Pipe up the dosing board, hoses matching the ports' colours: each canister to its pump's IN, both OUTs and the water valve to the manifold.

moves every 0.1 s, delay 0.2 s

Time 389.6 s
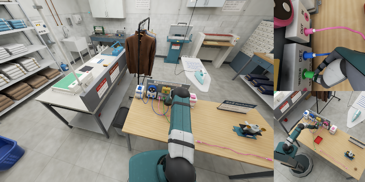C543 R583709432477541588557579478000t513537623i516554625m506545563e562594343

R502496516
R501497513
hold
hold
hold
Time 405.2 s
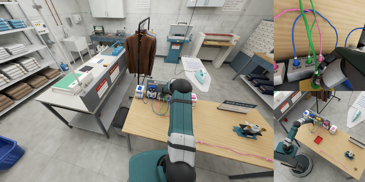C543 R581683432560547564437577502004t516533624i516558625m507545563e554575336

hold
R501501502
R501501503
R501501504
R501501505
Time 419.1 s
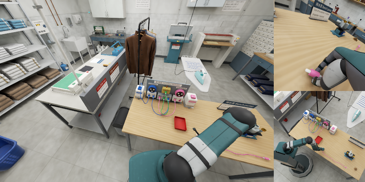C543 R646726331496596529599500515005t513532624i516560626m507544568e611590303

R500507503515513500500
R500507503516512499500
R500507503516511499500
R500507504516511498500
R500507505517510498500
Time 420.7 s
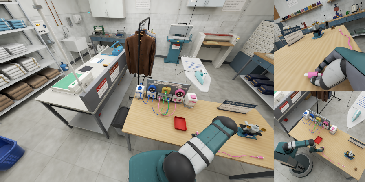C543 R647727337527553581595500469006t516531624i516559626m507544568e614614307

R499482508500499501500t501516495i503484494m500500497
R498472514501499504500t501510497i502489496m500500497
R497467520502499509500t501508498i501491497m500500497
R497469529503500513500
R495475537503500517500t501510497i501490497m500501498
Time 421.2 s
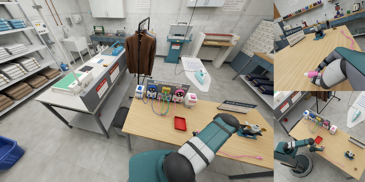C543 R647718341523553581595504470005t515532624i516559626m507544565e611602308

R494484545503500518500t501509497i501491497
R492492550502499518500t501511497i502489497
R490497553501499517500t501512497i502487496
R488498553500499517500t501514496i502485495
R486497553499500516500t502516495i503484494
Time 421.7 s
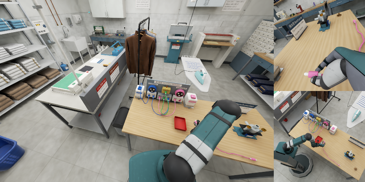C543 R643709362507553584590533472005t515532624i516559626m507545563e600587316

R483497552498500515500t502518494i503482493
R481495551497500514500t502519494
R479494550497500513500i503482493
R477494550496500512500
R477496548496500511500
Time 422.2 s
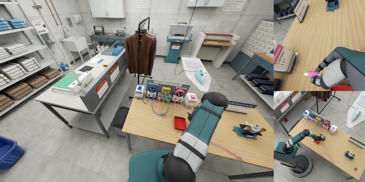C543 R635707389492555583578555471005t515532624i516558626m507545563e590584324

R483501545497500509500
R489506540497500506500t502516495i503484494
R496511531t502514496i503486495
R501513522500499501500t501512496i502488495
R502510512t501510497i501489496
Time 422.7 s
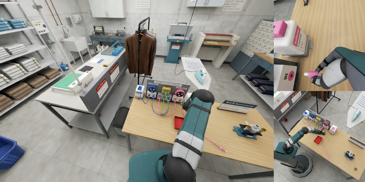C543 R626706410484558580569565467005t515532624i516559626m507545563e584589331

Rt501508498i500491497
hold
R500500499
hold
hold
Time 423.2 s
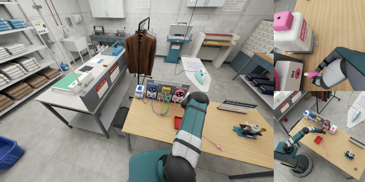C543 R627710416483558580568565468006t515532624i516559626m507545563e584595333

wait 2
R501501504499500501500
R502500509t502514496i502487496
R502500510498500502500t502517494i503484494
R502501508i503483494
R501501505t502517494
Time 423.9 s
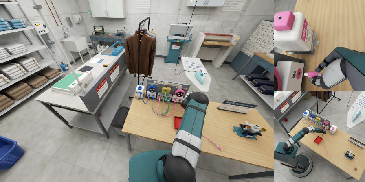C543 R627709418482558579568566467005t515532624i516559626m507545563e583596334

hold
hold
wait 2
R501500501
R501500503
R501501504
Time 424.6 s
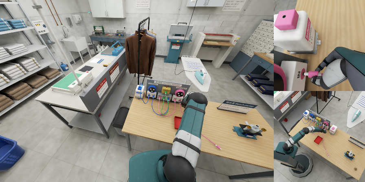C543 R627709420482559578567566466004t515533624i516559626m507545563e583597334

R501501505
hold
hold
R500501501t503518494i503480492
Rt503516495i503482493
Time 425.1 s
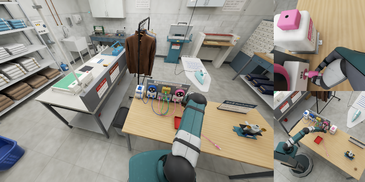C543 R628709421481559578567566466004t515533624i516559626m507545563e583599335

hold
R501501502t503520494i504479492
R501500503t503523492i504476490
R501500505t504526490i504473488
R501499507t505527488i504470485
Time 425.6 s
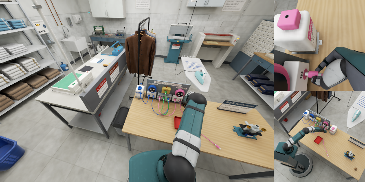C543 R628709422481559578567566466004t515533624i517559626m507545563e583599335

R501499508500499500500t506530486i505467483
R501499508t507531485i507466482
hold
R500499505t507530486
hold
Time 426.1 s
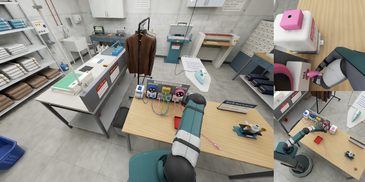C543 R628709423481560578567566466003t513535624i516559626m507545563e583600335

hold
R500499508t508533484i508463480
R499498511t508535483i508462478
R500497514t509535482i509461477
R500497516501499499500i509461478
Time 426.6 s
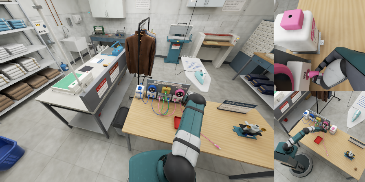C543 R628709424481560578567566466003t513535623i516559626m507545563e583600336

R501497517t507535482
R501497517
R499498516501499499500
R498498512
hold
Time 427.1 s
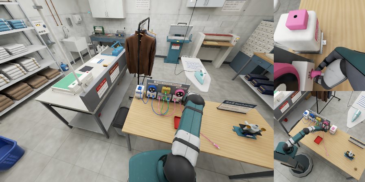C543 R629708427480560577567566466000t508538622i515561626m507545563e583603336

hold
R499500505502500499500t510526489i507464482
R500501500t510519493i506470487
R500501498t509513496i504477491
R499501497501500500500t507510497i503481493
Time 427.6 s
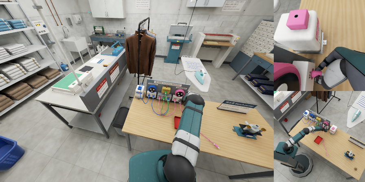C543 R629708426480560578567566466001t508537622i515561626m507545563e583602336

Rt506508498i503484495
R498501499500500500500t505507499i502487496
Rt505506499i502488497
Rt503505499i501489497
Rt502504499i501492498
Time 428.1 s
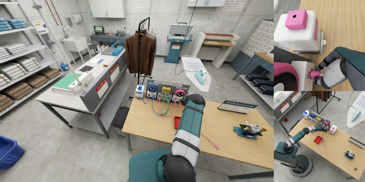C543 R629708425481559578567566467003t511535623i516561627m507545563e583601335

Rt500502500i500497499
R500500499t500499500i500501500
R502495495500501500500t500497500i500503500
R504489490t500495500i499505500
R504480483500502500500t502491500i499509498m500499505
R503475478t504493501i500506499m500499504
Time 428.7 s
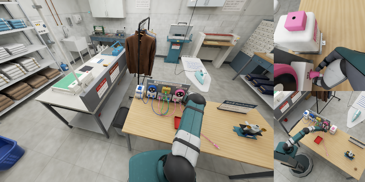C543 R629707424481559578567566466007t510533624i516564627m507545563e583600335

R505473471498499498500i500503499m499499507
R508475466497494495500m499499507
R514483465496490492500i500499500
R518492466495487490500t501500500
R520498468494485489500m500500502
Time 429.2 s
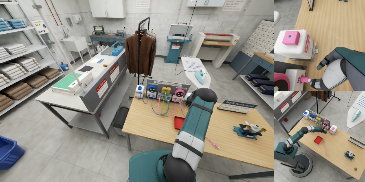C543 R633694409481563575573560468017t514525625i515570625m506543572e585581327

R521500470493485489500
R521501470493485489500
R520502469493486489500
R519502469493486489500
R519503469492486490500
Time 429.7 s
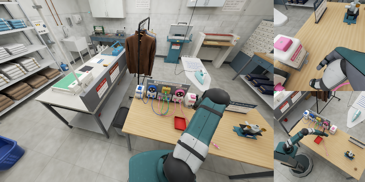C543 R643694392477575562590541484017t515525625i515570626m506543574e590577319

R519504469491485490500
R519504469491486489500
R518504469492486489500
R517504468491486490500
R517504467490486490500
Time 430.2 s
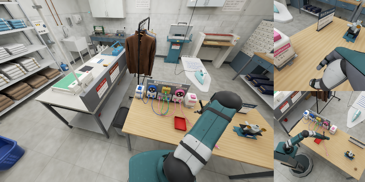C543 R652695377478586545597524501017t515525625i515570626m506543574e594575314

R517505467490486490500
R516505466490486490500
R516505466490487490500
R515505465490487491500
R515505465489487491500
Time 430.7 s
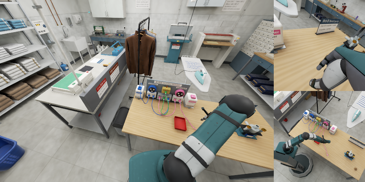C543 R660697359485596525597509523017t515525625i515570626m506543574e599574307

R514506463489487491500
R514506463488487491500
R514506462488487491500
R514507461488487491500
R514510459487488492500
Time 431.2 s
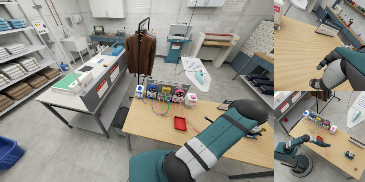C543 R669700338500600501588500547017t515525625i515570626m506543574e604573299

R514513459487489492500
R512520462490492494500
R510525468492495496500
R508527476
R506524484498501499500
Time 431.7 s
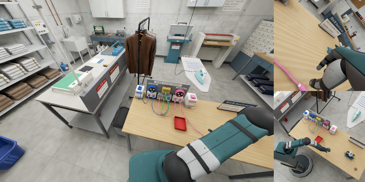C543 R675708319512598483579500561017t515525625i515570626m506543574e610578292

R503515492
hold
hold
hold
R499509500501501500500
R498517501
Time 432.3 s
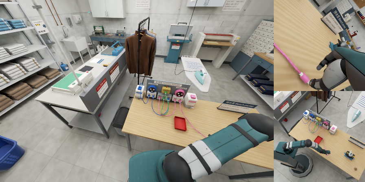C543 R677714314513597482580501560017t515525625i515570626m506543574e614583291

R497522501
R498521501
R499519501
R499516501
R499510501
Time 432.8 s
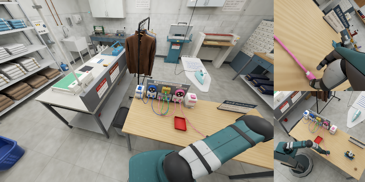C543 R676722315513598482580500560017t515525625i515570626m506543574e616589292

hold
hold
R500502500t501506500i500495500
hold
Rt500506500i500494500
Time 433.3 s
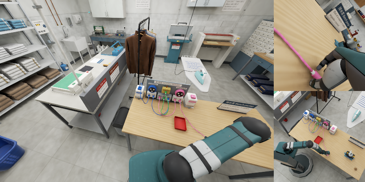C543 R676726315513598483580500560015t515526625i515569626m506543574e617592292

Rt500505500i500494500
Rt500506500i500494500
Rt500506500i500493500
R500502500500500500500t500506499i501492499
Rt501504498i501494498
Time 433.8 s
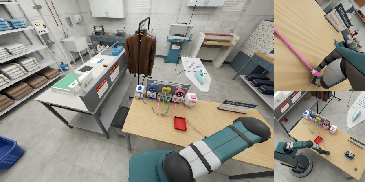C543 R676726315513598483580500560005t515533625i515563626m506543574e617592292

Rt501508497i502491497m500500498
R499502499t501512496i502488496m500500497
Rm500500497
Rm500500497
Ri502488496m500500497
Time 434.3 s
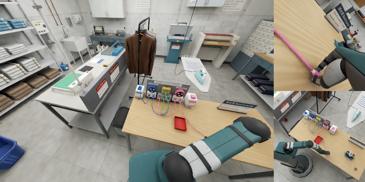C543 R676726315513598483580500560003t515534624i516561626m506543572e617592292

Rm500500497
hold
R500502500500499500500t501510497i501490497m500500497
R498502503497495498500t501509497i501491497m500500497
R495503507495490495500t501507498i501492498m500500497
R493504510493486493500i501493498m500501498
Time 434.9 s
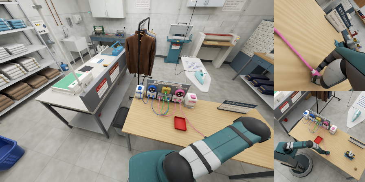C543 R676726315514597482580500560004t515534624i515560626m506544567e617592292

R492504511492485492500t501506498i501494498
R492504512492484492500
R492504512492485491500t501506499i501495499m500500501
R491504512492485490500m500500502
R490504512493485490500i501496499
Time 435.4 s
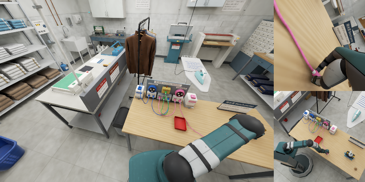C543 R673726320534591475560499580005t514532624i516560626m506545565e615594297

R490504513493486489500
R490504513493486488500m500499501
R491504513494487487500
R490504513494487486500t502505499m500500501
R490504513495488486500
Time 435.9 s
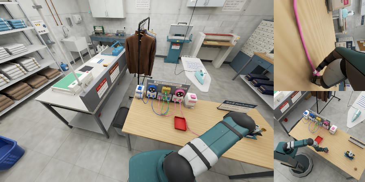C543 R670726326558578476539499592004t514533625i516561626m506544567e614597302

R490504514495488485500
R490504514496489485500
R490504512496490485500
R494503508498494490500
hold
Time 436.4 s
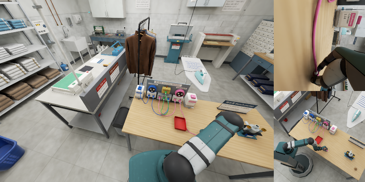C543 R665727333579559484520500598005t515533625i516560626m506544567e612605308

hold
R499501501
hold
hold
hold
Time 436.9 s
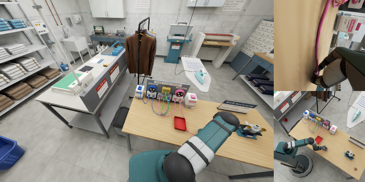C543 R665727334582556486518500598005t515532625i516560626m506544567e612607308

R500502501
hold
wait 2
R500501500t503510497i501493498
R500499500t503515495i501488496m500500499
R500490503500500500500t503519493i502484494m500500498
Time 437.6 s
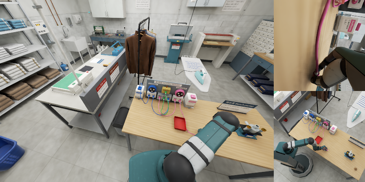C543 R665727334582556486518499598005t515532625i516560626m506544567e612607309

R500481507501500501500t502513496i502489496m500500497
R501474512505502505500t501509498i501492498m500500497
R501472516509504508500
R502474517512506511500m500501498
R502478517513507512500i501491497
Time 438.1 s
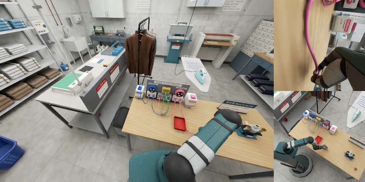C543 R665719338579560487519496598004t516534625i516561626m507544564e609596309

R502482519513507512500
R502484522513507512500
R502486524513507512500
R503487525513508513500
R503487527513508513500
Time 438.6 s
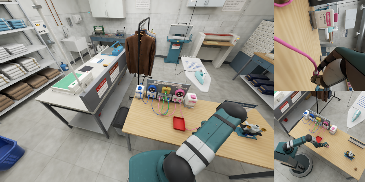C543 R665709348564577494534480592005t516533625i515560626m507545563e605586310

R502487528512507513500
R501486529512507512500
R501485530512508513500
R501485531512508513500
R501484531512508513500
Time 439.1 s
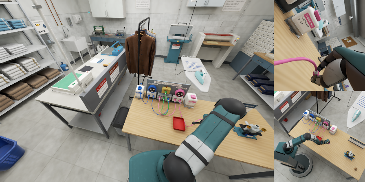C543 R666703361546589504550471582005t515533625i515560626m507545563e602583311

R500483531512508513500
R499482531512508513500
R499481531511508513500
R498480532511508513500
R497479532511509514500
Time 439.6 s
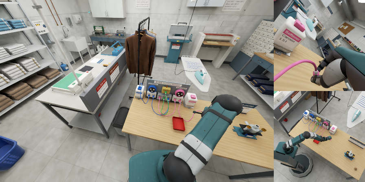C543 R666693379524595519570469565005t515534625i515560626m507545563e597579314

R497479532511509514500
R496479532510509514500
R496478533510509513500
R496477534510509513500
R496477535509509514500t501511496i501491497
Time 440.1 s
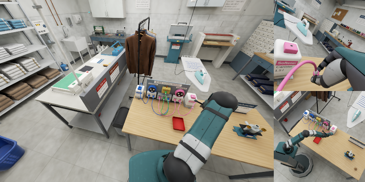C543 R664682396505594535586478547005t515534625i515560626m507545563e593578317

R497477538509509514500t501510497i501492498
R497480542509509513500
R500490542507506510500t502510497i502490497
R502500540504503506500t502512496i502488496
R504507533502500503500t502514495i502486495
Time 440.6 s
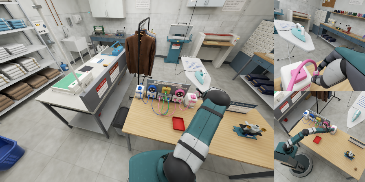C543 R662670416491586550595493530004t515534624i515561626m507545563e591584323

R503510525t502516495i502485495
R501508514t503517494i503483494
Rt503512497i502489497
Rt502509498i501491498
hold
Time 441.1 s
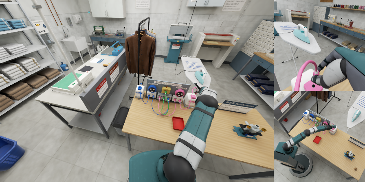C543 R663673429487585551596497529004t515534624i516561626m507545563e592596328

hold
Rt502509497
hold
R500504500501502501500t502514495i502486495m500500501
R500511499504505504500t502517494i503483494
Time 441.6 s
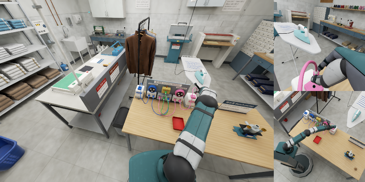C543 R663673429487585552596496529004t515534625i515561626m507545563e592596328

R500516498506507506500
R500516498506508506500i503483494
R500512498505506505500m500500499
hold
hold
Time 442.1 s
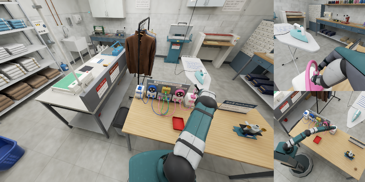C543 R663678429486580558598501521003t515535624i516561626m507545563e592598328

hold
hold
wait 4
R500502499
R500504499
R500506499
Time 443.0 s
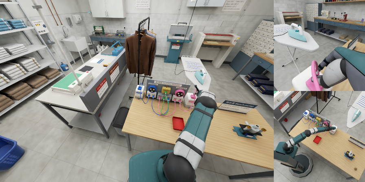C543 R663679429486578561598503518003t515535624i516561626m507545562e593599328

R500507500
R500505500
hold
Rt503520493i503479492
Rt504524491i504476490
